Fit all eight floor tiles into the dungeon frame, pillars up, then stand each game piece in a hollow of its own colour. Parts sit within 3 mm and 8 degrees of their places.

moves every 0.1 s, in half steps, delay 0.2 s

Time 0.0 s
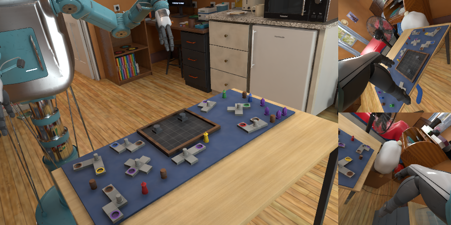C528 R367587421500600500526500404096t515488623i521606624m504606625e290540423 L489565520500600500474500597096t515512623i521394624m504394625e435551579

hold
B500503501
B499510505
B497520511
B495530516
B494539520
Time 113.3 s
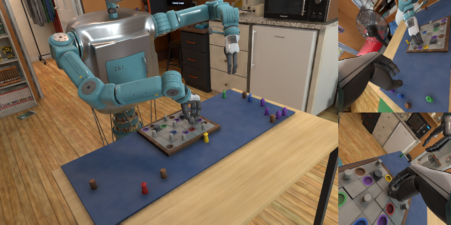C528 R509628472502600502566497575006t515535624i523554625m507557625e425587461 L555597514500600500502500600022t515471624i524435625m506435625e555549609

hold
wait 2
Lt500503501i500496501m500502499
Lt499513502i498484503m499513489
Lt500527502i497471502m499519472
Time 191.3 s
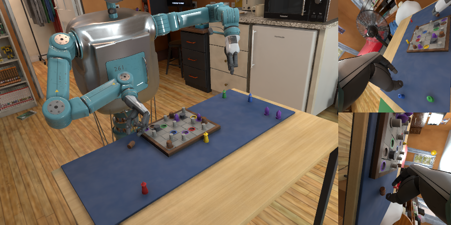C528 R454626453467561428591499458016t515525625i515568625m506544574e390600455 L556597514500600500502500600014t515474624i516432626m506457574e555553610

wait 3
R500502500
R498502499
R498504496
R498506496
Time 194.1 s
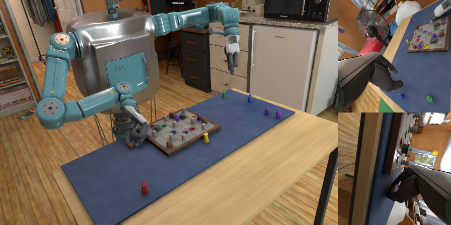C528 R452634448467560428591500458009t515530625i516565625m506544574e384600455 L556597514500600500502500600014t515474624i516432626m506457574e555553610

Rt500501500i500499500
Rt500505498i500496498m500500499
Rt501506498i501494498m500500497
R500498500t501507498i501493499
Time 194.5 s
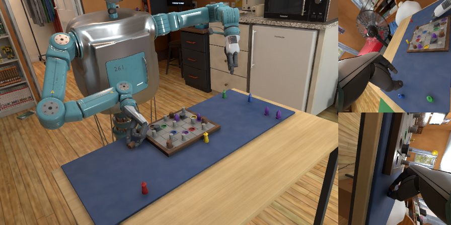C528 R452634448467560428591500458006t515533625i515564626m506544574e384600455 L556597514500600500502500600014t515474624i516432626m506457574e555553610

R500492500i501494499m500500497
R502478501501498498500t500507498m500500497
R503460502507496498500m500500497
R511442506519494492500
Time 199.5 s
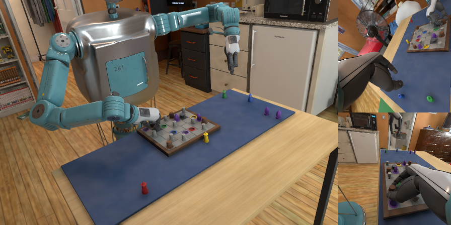C528 R469629472497582557599496510010t515530624i516566626m506544566e379602458 L556597514500600500502500600014t515474624i516432626m506457574e555553610

Rm500500504
R500498500t500499500
R500492500m500500502
R501478496500502500500m500500502
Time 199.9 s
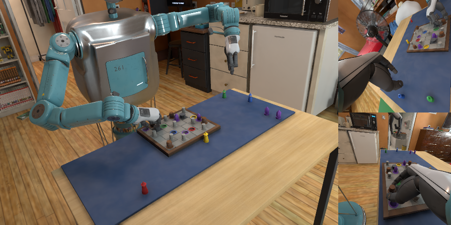C528 R469629472497582557599496510014t515527624i516568626m506544570e379602457 L556597514500600500502500600014t515474624i516432626m506457574e555553610

R500460484497506500500m500500502
R498448463492510501500m500500502
R496450431484518500500m500500502e487460475
R496464405480526500500m500500502
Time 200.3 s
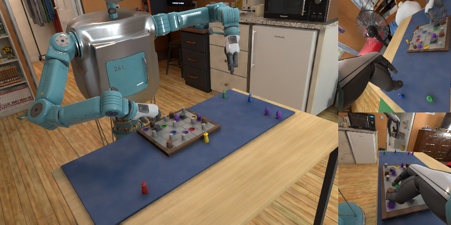C528 R469623470499583556600496508015t515526624i516568626m506544572e378601456 L556597514500600500502500600014t515474624i516432626m506457574e555553610

R495482387476532502500
R496492378473534505500
R497496374472536506500
R497498374474536507500
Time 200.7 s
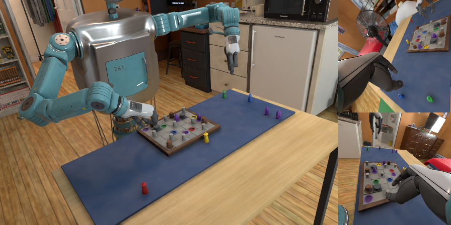C528 R469617448507590542599497488014t515526624i516568626m506544574e376593452 L556597514500600500502500600014t515474624i516432626m506457574e555553610

R496500375474536510500
R499500375473536512500
R501500376475536513500
R501500379476534514500
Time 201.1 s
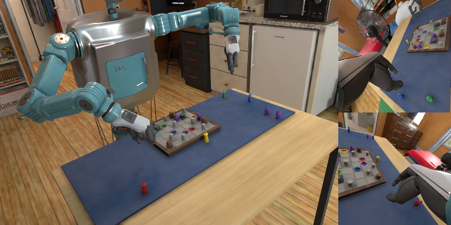C528 R468617421510597522593499463014t515526624i516568626m506544574e377588449 L556597514500600500502500600014t515474624i516432626m506457574e555553610

R501502389477532513500
R500508406480526512500
R499518436487518510500
R502522466492510507500
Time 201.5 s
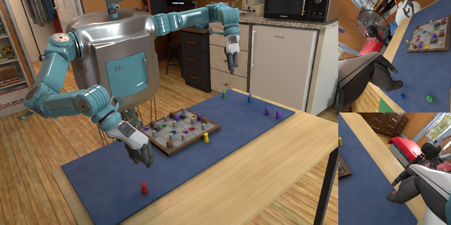C528 R468617398505600507583500444015t515526624i516568626m506544574e386583446 L556597514500600500502500600014t515474624i516432626m506457574e555553610

R501518486
R502510497497502500500
hold
hold
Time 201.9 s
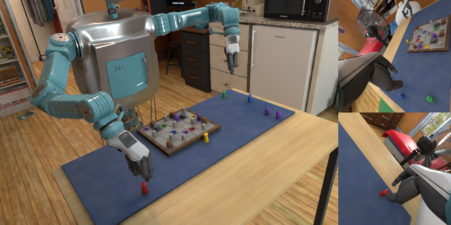C528 R467621388500600501578500437015t515526624i516568626m506544574e392581446 L556597514500600500502500600014t515474624i516432626m506457574e555553610

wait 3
R500502500i499499500
R501506498
R501514498
R501522498
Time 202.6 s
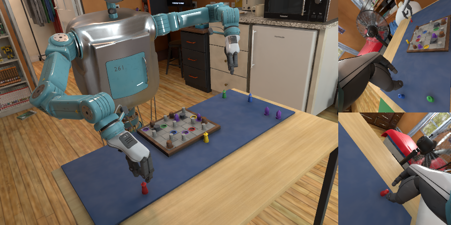C528 R468621388500600500577500437014t515526624i515568626m506544574e392582446 L556597514500600500502500600014t515474624i516432626m506457574e555553610

R500528500
R500532500
R500532500
R500526500
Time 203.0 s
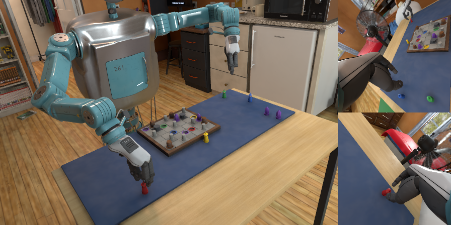C528 R468625388500600500577500437014t515526624i515567626m506544574e392583447 L556597514500600500502500600014t515474624i516432626m506457574e555553610

R500516500
R500508500
hold
hold
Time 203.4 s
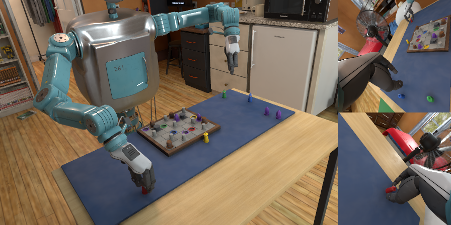C528 R468631388500600500578500437014t515526624i515567626m506544574e393585448 L556597514500600500502500600014t515474624i516432626m506457574e555553610

hold
Rt500505500i500493500
hold
Rt500505500i501493500
Rt500504500i501493500
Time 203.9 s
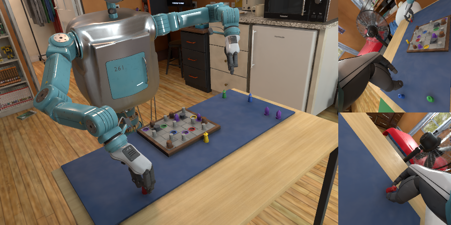C528 R468631388500600500578500437011t515528624i515564626m506544574e393586448 L556597514500600500502500600014t515474624i516432626m506457574e555553610

Rt500504500i501493500
Rt500502500i500496499
Rt501504499i501495498m500500499
Rt501506498i501493497m500500497
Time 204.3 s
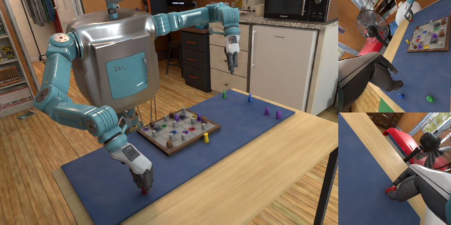C528 R468631388500600500577500437004t515532625i516558627m506544574e393586448 L556597514500600500502500600014t515474624i516432626m506457574e555553610

R500498500i501494498
R500492500t500508498i501493498m500500497
R503476505m500500497e494486495
R510456516m500500497
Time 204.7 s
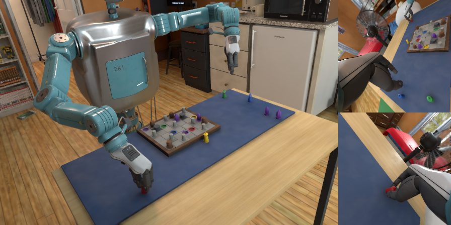C528 R468631388500600500578500437004t515532624i516557626m506544572e393586448 L556597514500600500502500600014t515474624i516432626m506457574e555553610

R522442537
R535436566t501507498i501492498m500500497
R548448588
R558468604
